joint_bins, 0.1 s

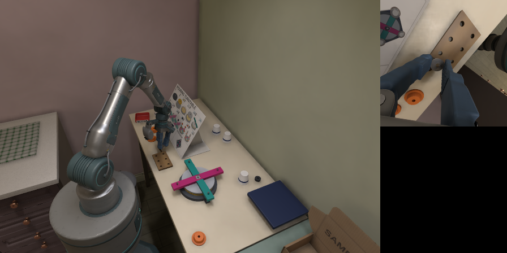R joints -56 44 104 0 45 -70, 297 404 61, -13 -20 -97, -79 -57 23, 27. Torso joints 212. Base. Camera 296 -671 1022, 13 78 -61, 99 -16 0

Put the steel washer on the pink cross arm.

136 123 134 126 127 124 74 128 128 128 128
